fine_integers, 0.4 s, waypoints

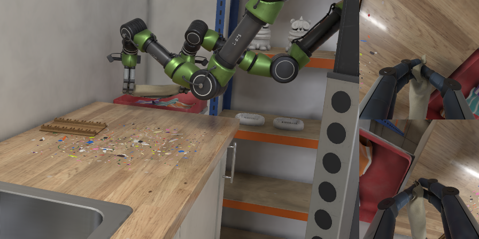R 523 212 1008, 1 9 -100, -95 32 2, 0, tips 0 -7 147, 12 7 148, -12 6 147. L 606 417 1007, -1 6 -100, 93 -37 -3, 0, tips 0 7 146, 12 -5 146, -12 -8 148. Base. Camera -786 1167 1330, 78 -56 -27, -57 -82 5
52337,21155,100755,-17881,25073,1108,0,0,-693,14650,1151,660,14779,-1152,604,14749,60624,41673,100652,-25553,-17293,-474,0,0,682,14576,1152,-473,14641,-1151,-789,14807,0,0,0

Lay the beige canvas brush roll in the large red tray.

58439,18263,98387,-12448,27244,2048,8,0,861,13881,1151,-620,14195,-1152,-563,14248,74422,33623,98337,-27777,-11278,-1897,0,0,-669,13930,1151,410,14220,-1151,527,14234,1,6,-2
